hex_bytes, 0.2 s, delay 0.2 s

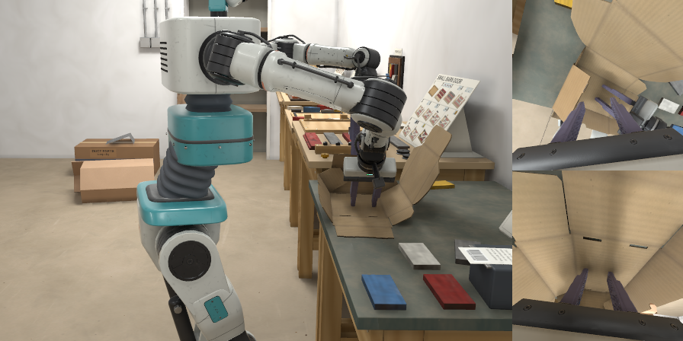R 300 426 1422, 6 78 62, -100 0 9, 46. L 304 294 1473, -2 97 -23, 52 -18 -84, 60. Base. Camera 1225, 0 23 97, 100 0 0

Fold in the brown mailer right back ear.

84185562881592E81B6337E57C38E27A678465B872800800800
